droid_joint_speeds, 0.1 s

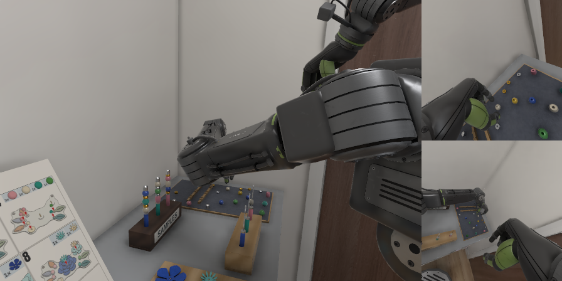R joints 155 10 -100 119 113 -73 103, 293 42 369, 0 0 -100, 100 0 0, 15, tips 15 26 125, 15 68 125, 7 43 74, -10 40 66, -22 39 60. L joints 63 20 -58 61 70 -61 -22, 629 84 65, 0 0 -100, -63 78 1, 13, tips 15 -27 124, 15 -67 125, 7 -43 74, -10 -40 66, -21 -39 60. Torso joints 472. Base. Camera -179 513 404, 90 -39 -21, -39 -92 3

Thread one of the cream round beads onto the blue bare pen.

[0.00, 0.00, 0.00, 0.00, 0.00, 0.00, 0.00, 0.85, 0.000, 0.000, 0.000, 0.000, 0.000, 0.000, 0.000, 0.000, 0.000, 0.000, 0.000, 0.000, 0.000, 0.000, 0.000, 0.09, -0.17, 0.11, -0.49, 0.43, -0.24, -1.03, 0.86, 0.000, 0.000, 0.000, 0.000, 0.000, 0.000, 0.000, 0.000, 0.000, 0.000, 0.000, 0.000, 0.000, 0.000, 0.000, 0.000, 0.000, 0.000, 0.00]
